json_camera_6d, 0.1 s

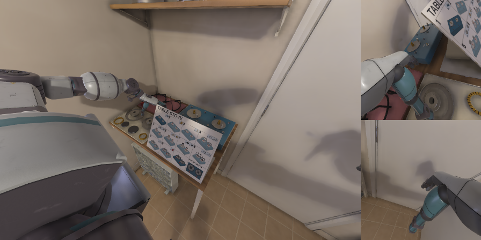R 651 221 417, 0 74 67, 71 -47 52, 119, tips 21 -14 152, 30 130 154, 6 130 155. L -198 -50 910, 1 74 67, -98 13 -12, 119, tips 22 27 144, 30 -143 146, 6 -143 146. Base. Head 45 42. Camera 688, 0 -74 -67
{"right": {"position": [0.651, 0.221, 0.417], "rotation": [-0.707, -0.474, 0.525, 0.707, -0.474, 0.525], "gripper": 0.119, "thumb": [0.021, -0.014, 0.152], "index": [0.030, 0.130, 0.154], "middle": [0.006, 0.130, 0.155]}, "left": {"position": [-0.198, -0.050, 0.910], "rotation": [0.179, 0.655, -0.734, -0.984, 0.128, -0.125], "gripper": 0.119, "thumb": [0.022, 0.027, 0.144], "index": [0.030, -0.143, 0.146], "middle": [0.006, -0.143, 0.146]}, "base": [0.000, 0.000, 0.000], "head": [0.785, 0.734]}

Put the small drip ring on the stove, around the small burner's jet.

{"right": {"position": [0.652, 0.221, 0.417], "rotation": [-0.707, -0.474, 0.525, 0.708, -0.473, 0.525], "gripper": 0.119, "thumb": [0.021, -0.014, 0.152], "index": [0.030, 0.130, 0.154], "middle": [0.006, 0.130, 0.155]}, "left": {"position": [-0.228, -0.025, 0.930], "rotation": [0.175, 0.658, -0.733, -0.985, 0.116, -0.132], "gripper": 0.119, "thumb": [0.021, 0.028, 0.144], "index": [0.030, -0.143, 0.146], "middle": [0.006, -0.143, 0.146]}, "base": [0.000, 0.000, 0.000], "head": [0.785, 0.734]}
